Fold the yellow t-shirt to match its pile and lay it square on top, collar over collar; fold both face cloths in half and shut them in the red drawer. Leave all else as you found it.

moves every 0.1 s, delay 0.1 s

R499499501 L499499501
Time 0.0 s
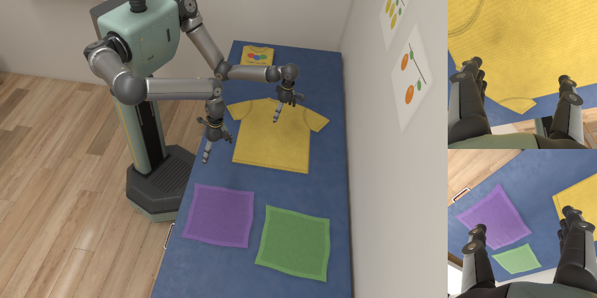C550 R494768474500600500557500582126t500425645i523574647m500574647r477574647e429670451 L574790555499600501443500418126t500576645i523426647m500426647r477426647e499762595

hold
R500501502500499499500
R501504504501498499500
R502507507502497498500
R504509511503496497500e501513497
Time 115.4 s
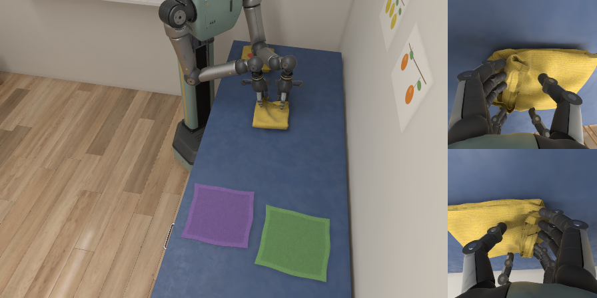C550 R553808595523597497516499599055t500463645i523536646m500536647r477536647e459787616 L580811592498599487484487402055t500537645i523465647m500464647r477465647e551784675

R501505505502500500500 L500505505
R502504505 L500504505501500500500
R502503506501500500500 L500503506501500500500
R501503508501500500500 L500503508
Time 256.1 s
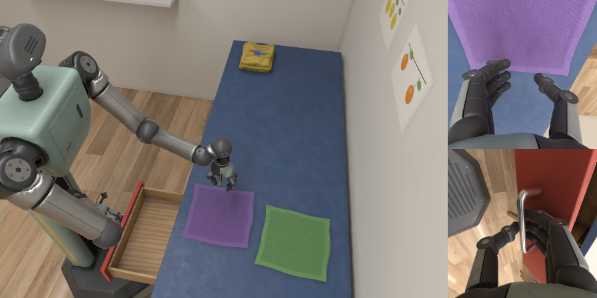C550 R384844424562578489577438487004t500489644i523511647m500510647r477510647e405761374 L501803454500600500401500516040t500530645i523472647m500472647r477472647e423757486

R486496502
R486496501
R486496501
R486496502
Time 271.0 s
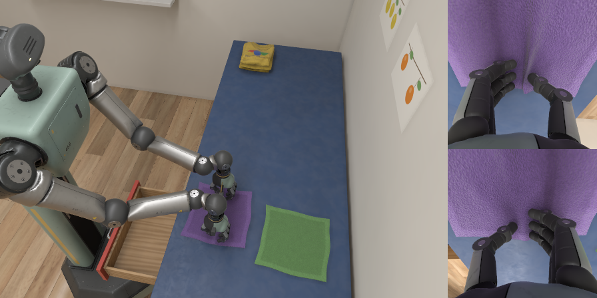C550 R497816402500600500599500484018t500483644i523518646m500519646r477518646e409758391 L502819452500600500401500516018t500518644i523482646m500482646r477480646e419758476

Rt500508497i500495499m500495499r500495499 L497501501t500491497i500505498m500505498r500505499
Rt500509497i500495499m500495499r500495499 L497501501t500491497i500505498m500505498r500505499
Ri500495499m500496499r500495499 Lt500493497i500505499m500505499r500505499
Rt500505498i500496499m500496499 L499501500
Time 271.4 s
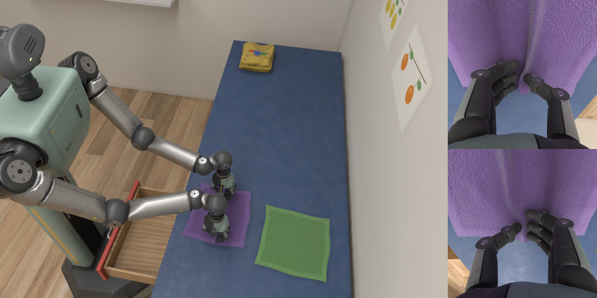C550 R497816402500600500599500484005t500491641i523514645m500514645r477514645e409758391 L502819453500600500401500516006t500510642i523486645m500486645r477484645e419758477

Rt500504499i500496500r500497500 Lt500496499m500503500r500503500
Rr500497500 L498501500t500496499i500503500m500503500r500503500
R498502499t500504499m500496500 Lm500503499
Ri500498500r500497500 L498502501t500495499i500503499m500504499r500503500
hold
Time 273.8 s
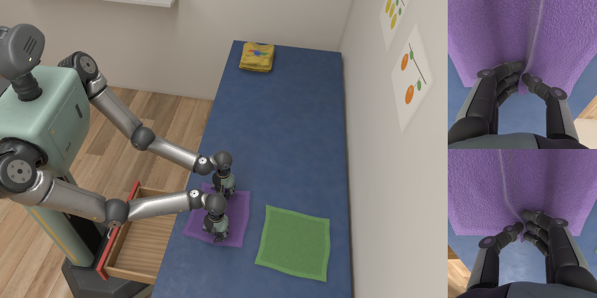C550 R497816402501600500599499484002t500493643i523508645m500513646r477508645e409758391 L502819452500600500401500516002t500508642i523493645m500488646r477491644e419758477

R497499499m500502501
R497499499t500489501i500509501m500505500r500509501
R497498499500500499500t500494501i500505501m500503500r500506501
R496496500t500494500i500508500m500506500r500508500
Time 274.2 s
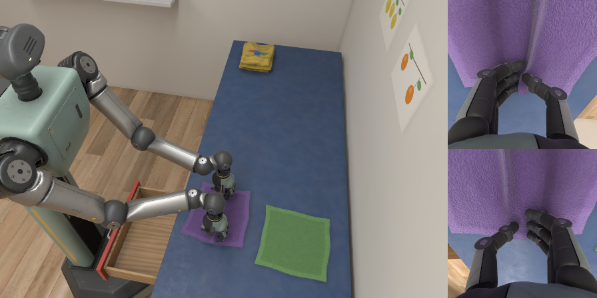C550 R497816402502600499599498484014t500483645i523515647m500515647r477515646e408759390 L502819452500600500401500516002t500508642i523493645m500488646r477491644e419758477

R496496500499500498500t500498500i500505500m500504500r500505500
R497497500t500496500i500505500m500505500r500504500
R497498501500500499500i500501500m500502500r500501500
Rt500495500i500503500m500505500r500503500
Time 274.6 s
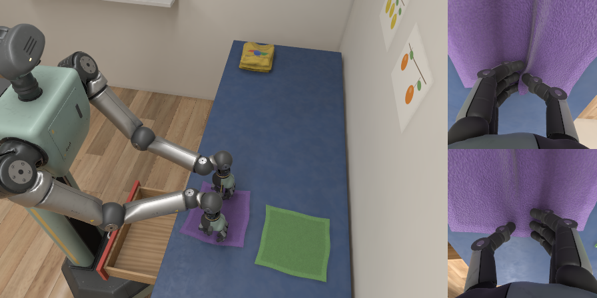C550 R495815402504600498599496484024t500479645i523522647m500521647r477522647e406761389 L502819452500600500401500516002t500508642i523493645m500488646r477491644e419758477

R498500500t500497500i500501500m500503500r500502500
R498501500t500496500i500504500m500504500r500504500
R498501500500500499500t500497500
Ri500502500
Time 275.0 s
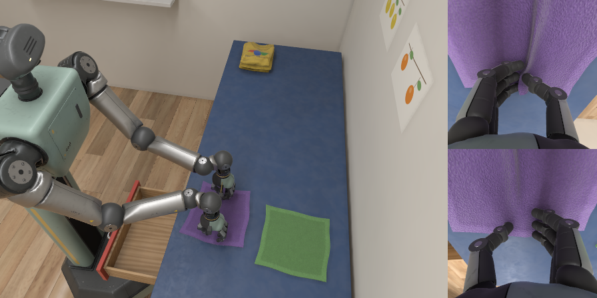C550 R495815402504600499599496484033t500474645i523524647m500525647r477525647e405761389 L502819452500600500401500516002t500508642i523493645m500488646r477491644e419758477

hold
hold
R499500501
R498502501
R497504501
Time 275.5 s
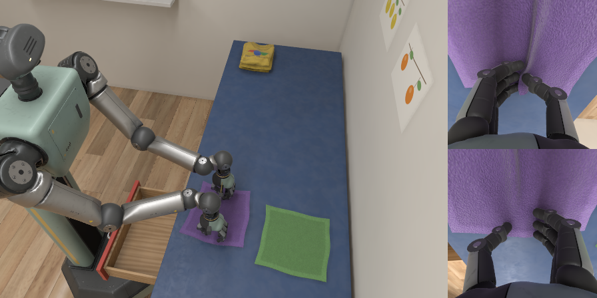C550 R495815402505600499599495484036t500472645i523526647m500526647r477527647e404762389 L502819452500600500401500516002t500508642i523493645m500488646r477491644e419758477

R497504500
R498504500t500499500
Rr500499500
R499502500
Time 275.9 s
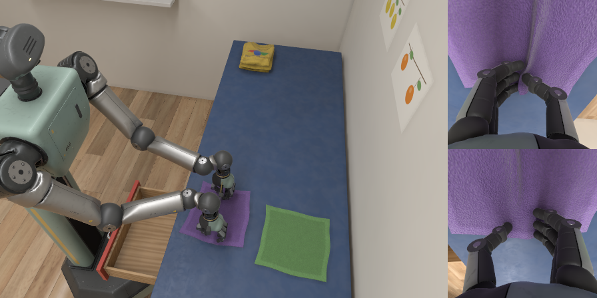C550 R494816403505600499599495484036t500473644i523527647m500526647r477527647e404762389 L502819452500600500401500516002t500508642i523493645m500488646r477491644e419758477

Rt500498501 Lt500493497
hold
R498503500t500498501
Rt500500501i500498500m500498500r500498500
R498502500t500503499i500498499
Rt500506498i500496499m500496499r500496499
Rt500509498i500495499m500495499r500495499
Rt500508498i500495499r500495499
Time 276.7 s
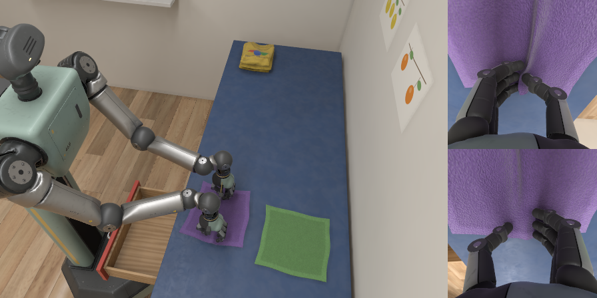C550 R494816403505600499599495484032t500475644i523525646m500525646r477525647e404762389 L502819452500600500401500516002t500508642i523494645m500488646r477491644e419758477

R499502500t500509498i500494499m500495499r500494499
Rm500495499
Rt500503500m500497500
R499502500t500500501i500498500r500499500
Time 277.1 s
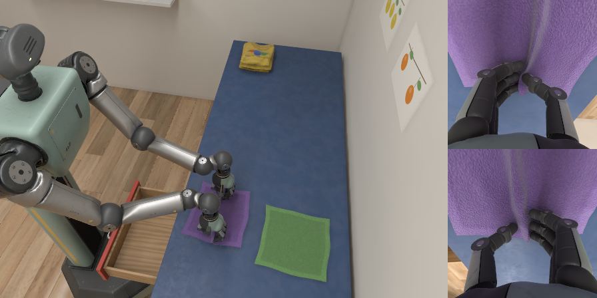C550 R494816403505600499599495484018t500484642i523519645m500519645r477519645e404762389 L502819452500600500401500516002t500508642i523494645m500488646r477491644e419758477

Rt500498502i500499501m500500501r500500501
R498502500t500497502i500500501
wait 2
Rt500497501
Rt500497502i500500501m500500501
Rt500496502r500500501
Rt500498502
Rt500499501r500501500
Rt500504499i500497499m500498499r500498499
Rt500508497i500495499m500495499r500496499
R498502499t500510496i500494498m500494498r500494498
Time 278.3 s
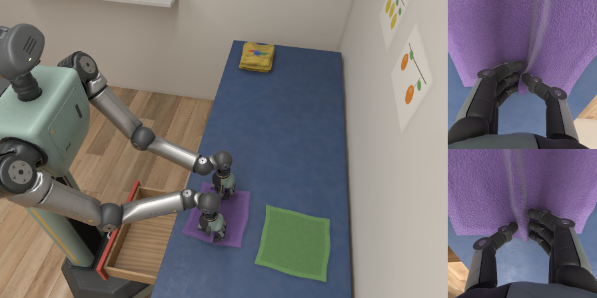C550 R494816403505600499599494484017t500483644i523518646m500518646r477518646e404762389 L502819452500600500401500516002t500508642i523494645m500488646r477491644e419758477

Rt500509497i500494499r500495499
R499502500m500495499r500496499
R499502500t500505499i500496499r500497500
Rm500495499r500497500
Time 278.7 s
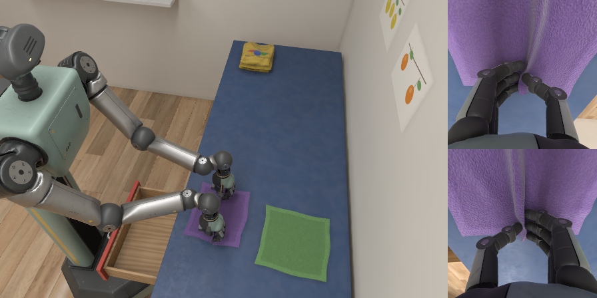C550 R494816403505600499599495484004t500492641i523512645m500514645r477513644e404762389 L502819452500600500401500516002t500508642i523494645m500488646r477491644e419758477

Rt500505498i500497499
R498503500m500494499r500497500
Ri500497500
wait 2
Rt500506498
hold
Ri500497499r500498499
R498502500m500493499
hold
Rm500493498r500498500
R498503500
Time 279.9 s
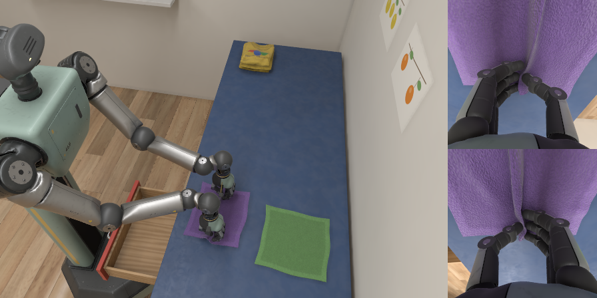C550 R494816403506600499599494484003t500492642i523509645m500513646r477508645e404762389 L502819452500600500401500516002t500508642i523494645m500488646r477491644e419758477

Rt500507497
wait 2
R499502499500500501500i500497499 L499500501
R501500499500500502500 L499498501
R501498499m500493498 L499496500500501500500
R500495499500500500500 L499493500500501499500t500493497
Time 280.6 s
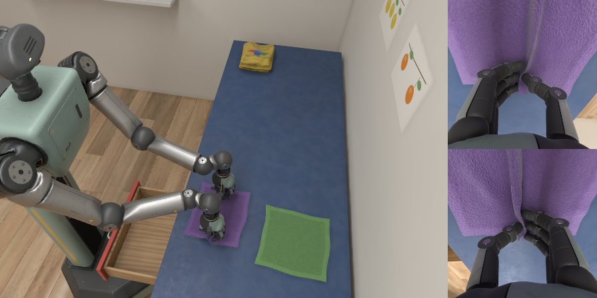C550 R495816403504600499599496484003t500492642i523508645m500513646r477508645e404762389 L502819453500600500401500516002t500507642i523494645m500488646r477491644e419758477

R498491499500500499500 L498490501m500508498
R498488500500500498500r500499500 L498488501500500498500r500501500
R499488500500500498500m500492498 L498488500500500498500t500493497i500501499
R499488499499500498500 L499488500499500498500r500501500
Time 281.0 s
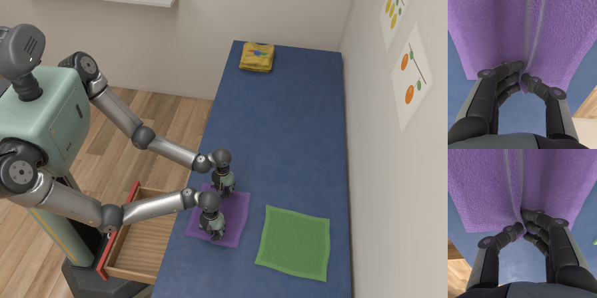C550 R495812403506600499599494484003t500493642i523508645m500514646r477507645e404762388 L502815453502600500402502517002t500507642i523494645m500488647r477492644e419759479

R499488499499500498500 L499488501499500498500r500501500
R499488500500500498500 L499488501500499498500i500501500
R500487500500500498500 L499487501500499498500r500501500
R499488499499500498500 L498487500499500498500t500493497
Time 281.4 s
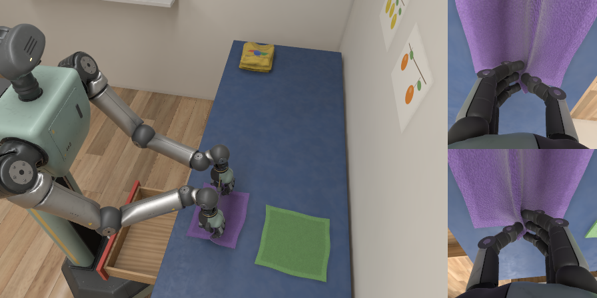C550 R495807402509600498598491484003t500492642i523508645m500513647r477507645e403762386 L502810453505600500401505516001t500507642i523494644m500487647r477492644e418760482

R499486499499500497500 L498487501499501497500m500509497
R499486499500500497500 L498486501500500497500i500502499
R498485500500500497500 L498485500500500497500r500501500
R498485499499501497500 L499485501499500497500
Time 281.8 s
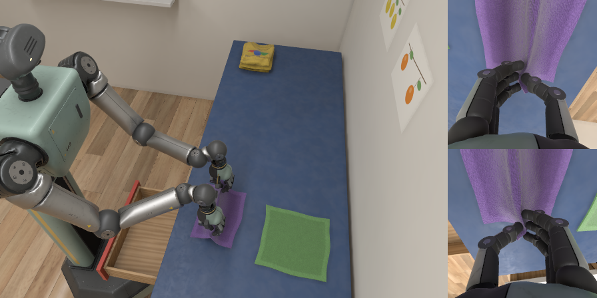C550 R495802402513599498598487484003t500492642i523508645m500513647r477507645e403763383 L502804453510600499402510517001t500506643i523494645m500487647r477493644e418761485

R498485499499501496500 L498486501499500497500t500493497
R498485500499500496500t500507497 L497485501499500496500
R498486499499500496500i500497499 L497485501499500496500
R498485499499500496500 L497485500499500496500
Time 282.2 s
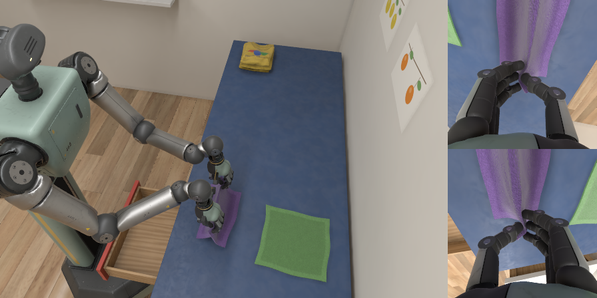C550 R494796402519598496597481484003t500493642i523508645m500513647r477507645e402763380 L501798453515599498403515517001t500506643i523494645m500487647r477493644e418761489

R497486499499500497500t500507497r500499500 L497486501499500496500t500493497
R496486499499500496500 L496486500499500497500
R493486499500500496500 L492486499500500497500
R489486498500500496500m500491497 L489486499500500496500
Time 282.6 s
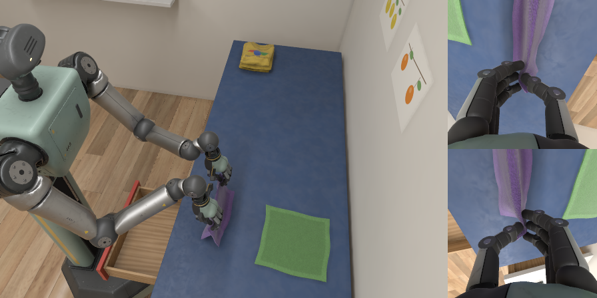C550 R493790402525597495595475484003t500493642i523508645m500514647r477507645e402764376 L500792453520598496404521516001t500506643i523494645m500487647r477493644e418762493

R486486498499500496500t500507497 L486486499499500496500t500493497
R484487497499500496500 L484487498499500496500
R483490496499500497500 L483491498499500497500m500510497e499501514
R483493496499500497500 L482494497499500497500r500501500
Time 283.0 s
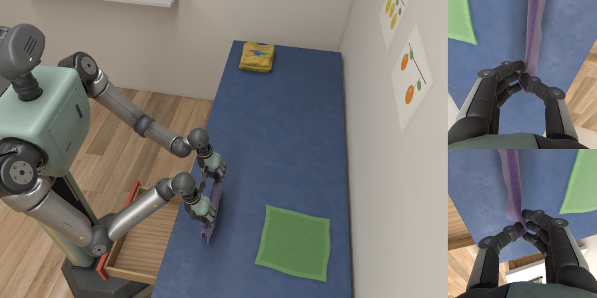C550 R487784401530595495594469484003t500493642i523508645m500514647r477506645e398765369 L494786451527596496405527516001t500506643i523494645m500487647r477493644e417763499

R482497496 L481497497
R479499495500500498500t500507497 L479499496500500498500t500492496i500503499
R477499494500500497500 L477500495499500498500
R474500493e483501480 L474500494499500498500
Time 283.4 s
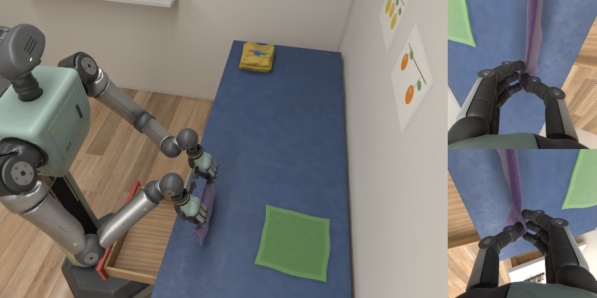C550 R479783399534594494593466484003t500493642i523508645m500514647r477506645e393766362 L486786449530595495406531516001t500506643i523494645m500487648r477494645e415764506

R473500492499500498500e483500479 L472500493500500498500
R472501492499500498500e480500479 L472501493500500498500
R472501492 L472501493499500498500
R473500492500500499500 L472501494
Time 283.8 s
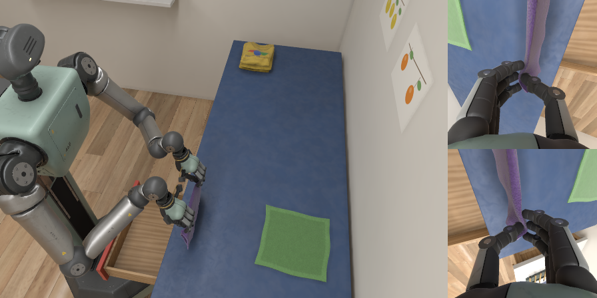C550 R467784395537593494591463485003t500493642i523508645m500514647r477506645e385767352 L475786446533594495407534516001t500506643i523494645m500487648r477494645e413764512

R473501493499500499500 L472502495500500499500
R475501495499500499500t500507497 L475502496
R477502495500500499500 L477502496e503496509
R478503496500500499500i500496499 L478503497500500499500e503497508
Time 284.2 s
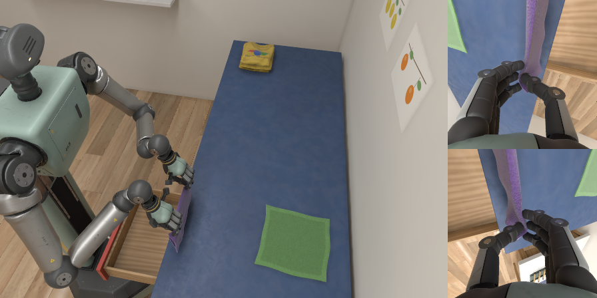C550 R457784392539592493591461485003t500493642i523508645m500514647r477506645e377766343 L464787443535593495408535516001t500506643i523494645m500487648r477494645e412763518

R479504496r500499500 L479504497e500498507
R480505496500500499500 L480506498e499499506
R480507497 L480506498e499499506
R481508498m500490497 L481507499i500503499e499499506
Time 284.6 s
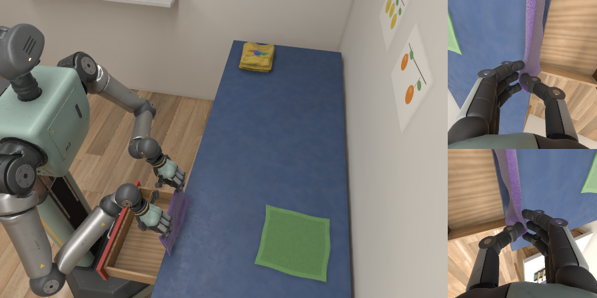C550 R448787390540592494590460485003t500493642i523508645m500514647r477506645e369764336 L455789441536593495408537516001t500506643i523494645m500487648r477494645e413761521

R483507498 L484507499e499499505
R486507499t500508497 L486507500499500499500e499499505
R489505499499500500500 L490505500e498500504
R493503499 L493503501500500500500
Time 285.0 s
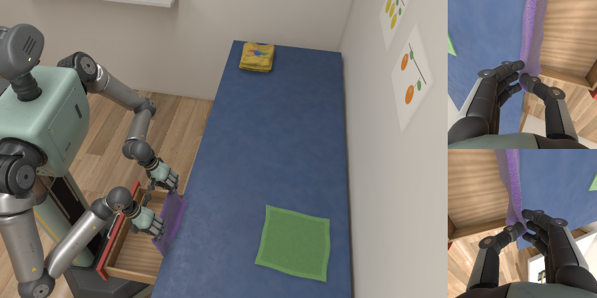C550 R441790390540592494590460485003t500493643i523508645m500514648r477506645e363762332 L448792440537593494409537515001t500506643i523494645m500487648r477494645e413760524

Ri500495498r500499499 L496502501
Rm500489496
hold
R499500500
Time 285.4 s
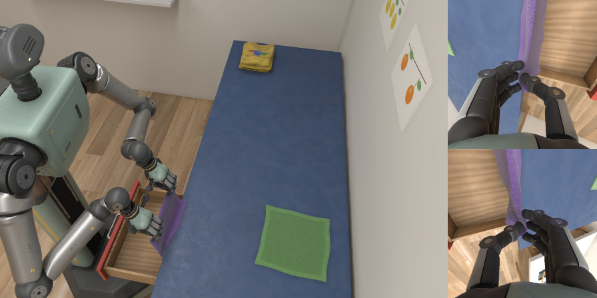C550 R440790389540592493590460485003t500494643i523508646m500514648r477505644e362761330 L447793440537593494408537516001t500506643i523494645m500487648r477494645e413760524

hold
hold
hold
hold
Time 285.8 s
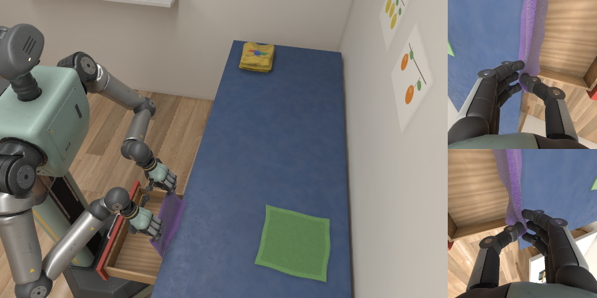C550 R440791389540592493590460485003t500494643i523508646m500514648r477505644e362760330 L447793440537593494408537515001t500506643i523494645m500487648r477494645e413760524

hold
hold
hold
hold
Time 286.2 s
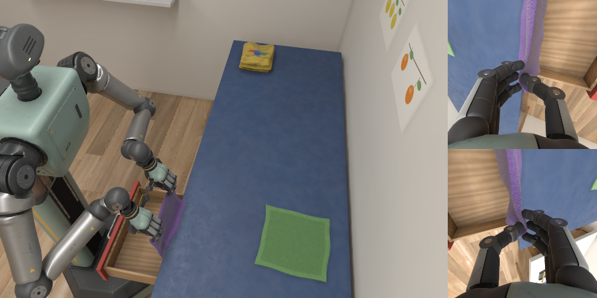C550 R440791389540592493590460485003t500494643i523508646m500514648r477505644e362760330 L447793440537593494408537515001t500506643i523494645m500487648r477494645e413760524

hold
R498499500500500499500 L498499501
R495499501 L496499501
R492499501 L493500502500500501500
R491500502500500500500 L491500502
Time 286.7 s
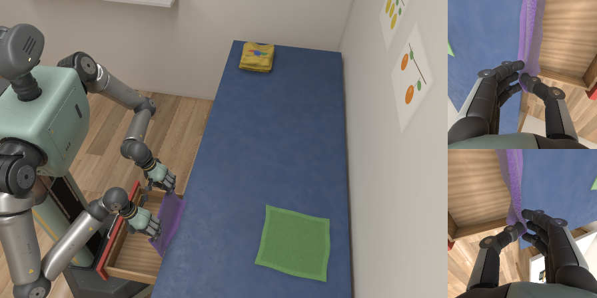C550 R438790390540591493590459485003t500494643i523508646m500514648r477505644e362760329 L446793440536593494408537515001t500506643i523494645m500487648r477494645e413760525

R490500502500500501500 L490500502501500501500
R490500502 L490500502501500501500
R490500502500500501500 L490500502500500501500
R491501502500500501500 L490501502500500501500
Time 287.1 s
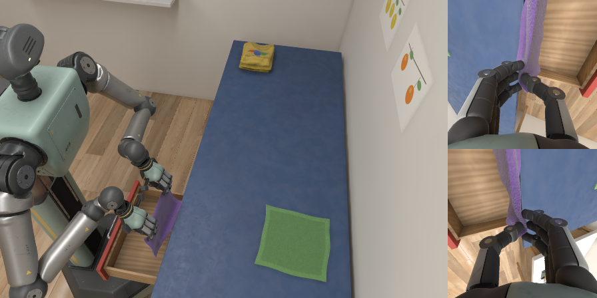C550 R434791390539592493590460485003t500494643i523508645m500514648r477505644e361758327 L442793441535594494408535516001t500506643i523494645m500487648r477494645e413760525

R492501502 L492501502
R494501501 L494501501
R495503501 L495503501
R495506501500500501500 L495506501
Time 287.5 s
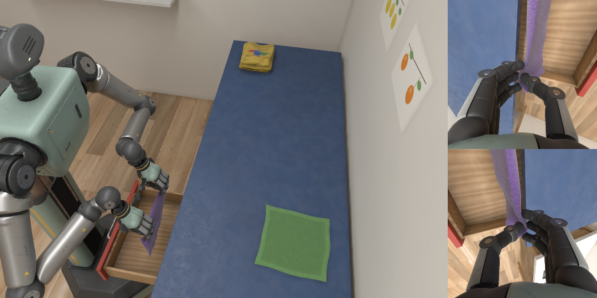C550 R431791391539592494591461485003t500494643i523507645m500514648r477505644e360757325 L439794441534594494408535516001t500506643i523494645m500487648r477494645e413760526

R495509501 L495509501
R496511501 L496511501
R497512500 L498512501
R498512500 L499512501
